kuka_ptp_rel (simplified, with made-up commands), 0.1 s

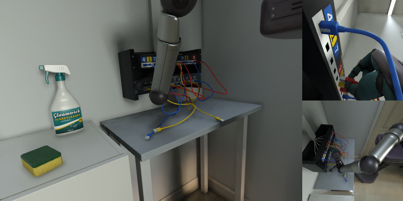R joints -47 99 -31 67 104 -105 -15, 600 47 1043, 58 -81 7, -13 -1 99, 0, tips 17 37 123, 16 57 125, 7 46 63, -10 43 55, -22 42 51. Torso joints 851. Base. Camera -40 586 1031, 82 -53 -20, -56 -83 -8

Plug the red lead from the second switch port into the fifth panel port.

PTP_REL {A1 0.04, A2 0.00, A3 -0.02, A4 -0.08, A5 -0.04, A6 0.01, A7 -0.06}
